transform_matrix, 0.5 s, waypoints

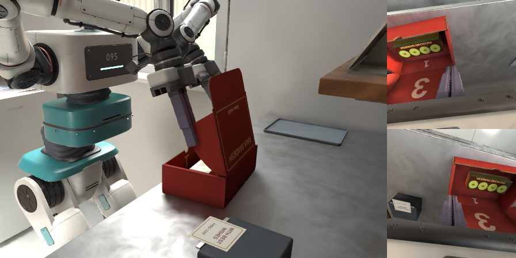R 529 -163 147, 36 2 -93, -7 100 0, 2. L 516 65 146, 61 2 -79, -2 100 1, 2. Base. Camera 880 -791 404, -46 83 -30, 87 49 3
right matrix: -0.929 -0.073 0.363 0.529 -0.069 0.997 0.024 -0.163 -0.364 -0.003 -0.931 0.147; gripper: 0.002
left matrix: -0.793 -0.023 0.609 0.516 -0.013 1.000 0.020 0.065 -0.609 0.008 -0.793 0.146; gripper: 0.002
base: 0.000 0.000 0.000

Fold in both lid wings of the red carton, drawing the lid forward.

right matrix: -0.833 -0.016 0.553 0.515 -0.006 1.000 0.021 -0.161 -0.553 0.015 -0.833 0.127; gripper: 0.004
left matrix: -0.646 -0.077 0.760 0.501 -0.062 0.997 0.049 0.060 -0.761 -0.015 -0.649 0.124; gripper: 0.004
